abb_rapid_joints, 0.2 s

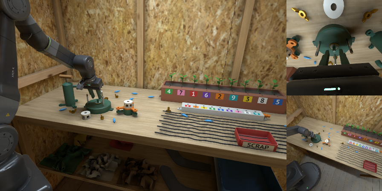R joints -24 30 93 2 35 -4, 567 162 942, 33 17 -93, -45 89 1, 32. Torso joints 412. Base. Camera 32 -677 1341, 69 62 -38, 67 -74 0
MoveAbsJ [-24.1,30.0,93.0,2.4,35.1,-4.3], vmax, fine, tool0;
g_MoveTo 32.4;
Set_torso [412.2];
Set_base [0.0,0.0,0.0];

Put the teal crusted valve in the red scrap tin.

MoveAbsJ [-24.1,32.0,92.7,2.5,33.4,-4.4], vmax, fine, tool0;
Set_base [-0.1,0.0,0.0];
